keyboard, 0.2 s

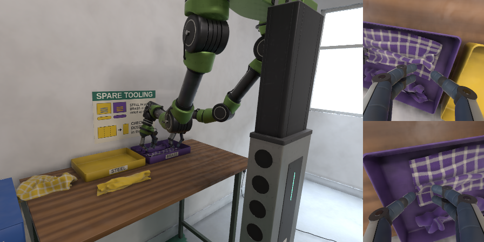R -25 459 1380, -15 99 -7, -78 -16 -61, 30, tips 0 -24 146, 12 23 146, -12 23 147. L -176 428 1233, 12 97 22, -68 25 -69, 26, tips 0 22 145, 12 -21 147, -12 -21 147. Base. Camera 1344, 1 21 98, 100 -4 0

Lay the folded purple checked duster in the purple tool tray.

R> f4 l1 x1
